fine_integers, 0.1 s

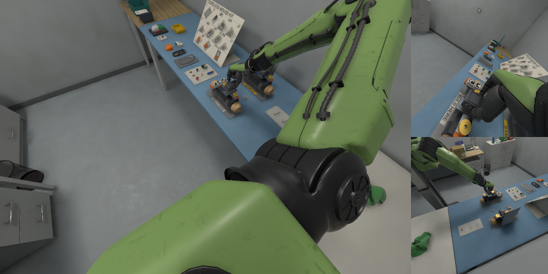R 523 -471 165, 5 7 -100, 100 1 5, 15, tips 15 26 124, 15 68 125, 7 45 63, -10 42 56. Base. Camera 105 -36 663, 40 -26 -88, -54 -84 0
52274,-47062,16533,-21986,-22155,-1369,1538,1455,2625,12403,1461,6830,12475,684,4497,6283,-1015,4241,5590,0,0,0

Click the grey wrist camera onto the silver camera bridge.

52363,-46959,15908,-22132,-22109,-975,49,1838,6317,10809,2156,3214,10868,685,4499,6274,-1013,4245,5582,7,0,4
